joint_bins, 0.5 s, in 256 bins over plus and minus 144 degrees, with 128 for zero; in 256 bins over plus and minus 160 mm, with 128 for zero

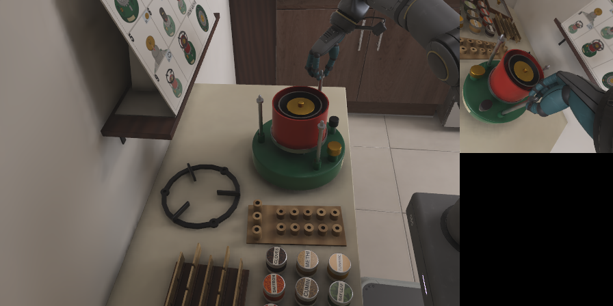R joints 30 33 -42 72 57 90 -102, 398 -322 229, 0 0 -100, 86 51 0, 11, tips 13 28 104, 20 51 105, 5 51 105. Torso joints 498. Base. Camera 451 492 775, 17 -68 -71, -98 -16 -9

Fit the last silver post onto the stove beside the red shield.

128 129 128 130 128 126 126 0 128 128 128 128 128 128 128 128 128 128 128 128 128
